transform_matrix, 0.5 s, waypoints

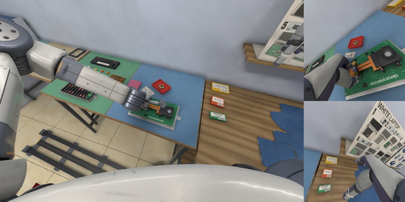R 410 -450 367, 0 0 -100, 62 -79 0, 96, tips 15 -12 123, 21 106 124, 4 106 125, -13 107 122, -28 104 102. L 456 -7 61, 0 1 -100, -96 29 0, 3, tips 15 -33 124, 16 -59 126, 7 -44 64, -10 -41 57, -21 -40 52. Base. Head -5 54. Camera 123 -7 563, 59 -5 -81, -9 -100 0
right matrix: 0.786 0.618 0.001 0.410 0.618 -0.786 0.002 -0.450 0.002 -0.001 -1.000 0.367; gripper: 0.096; thumb: 0.015 -0.012 0.123; index: 0.021 0.106 0.124; middle: 0.004 0.106 0.125; ring: -0.013 0.107 0.122; little: -0.028 0.104 0.102
left matrix: -0.295 -0.956 0.003 0.456 -0.956 0.295 0.012 -0.007 -0.012 0.000 -1.000 0.061; gripper: 0.003; thumb: 0.015 -0.033 0.124; index: 0.016 -0.059 0.126; middle: 0.007 -0.044 0.064; ring: -0.010 -0.041 0.057; little: -0.021 -0.040 0.052
base: 0.000 0.000 0.000
head: -0.089 0.941

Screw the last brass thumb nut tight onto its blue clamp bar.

right matrix: 0.786 0.618 0.001 0.410 0.618 -0.786 0.001 -0.450 0.002 -0.001 -1.000 0.367
left matrix: -0.865 -0.503 -0.001 0.455 -0.503 0.865 0.001 -0.007 0.000 0.002 -1.000 0.062; gripper: 0.000; thumb: 0.016 -0.043 0.121; index: 0.018 -0.047 0.121; middle: 0.007 -0.045 0.062; ring: -0.010 -0.042 0.056; little: -0.022 -0.042 0.050
